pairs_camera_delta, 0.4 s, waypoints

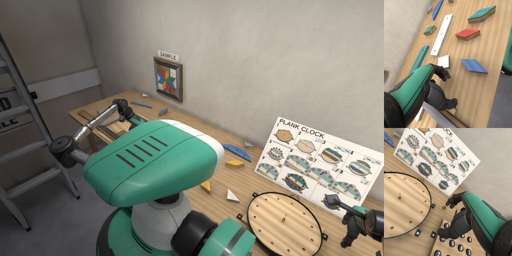R 457 309 593, -2 82 57, 64 -42 64, 65, tips 15 7 125, 24 87 125, 6 87 125, -10 40 66, -22 40 59. L -306 53 1139, -23 81 53, -96 -9 -28, 57, tips 15 -12 124, 23 -84 125, 6 -84 125, -10 -40 65, -21 -39 59. Base. Camera 764, 2 -82 -57

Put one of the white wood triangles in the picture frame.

R: position x=+0 y=-1 z=+0 thumb thumb_x=+0 thumb_y=+0 thumb_z=+0 index index_x=+0 index_y=+0 index_z=+0 ring ring_x=+0 ring_y=+0 ring_z=+0 little little_x=+0 little_y=+0 little_z=+0 | L: position x=+100 y=+33 z=-62 rotation rx=-1.3 ry=+28.9 rz=+16.9 grip=-12 thumb thumb_x=+0 thumb_y=-6 thumb_z=+0 index index_x=+0 index_y=+6 index_z=+0 middle middle_x=+0 middle_y=+5 middle_z=+0 ring ring_x=+0 ring_y=+0 ring_z=+0 little little_x=+0 little_y=+0 little_z=+1 | base forward=+0 left=+0 turn_left=+0.0
